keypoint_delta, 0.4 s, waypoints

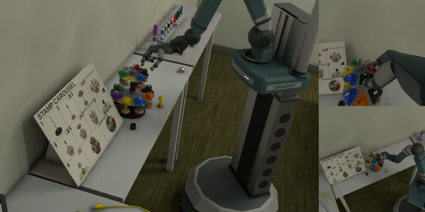R 21 838 1576, -45 70 -56, -78 0 62, 24, tips 15 20 124, 15 74 125, 7 43 72. Base. Camera 1071, 5 55 83, 100 -9 0

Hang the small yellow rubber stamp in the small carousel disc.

R510493504529527521516523520t500500500i500500500m499500502 B500500500
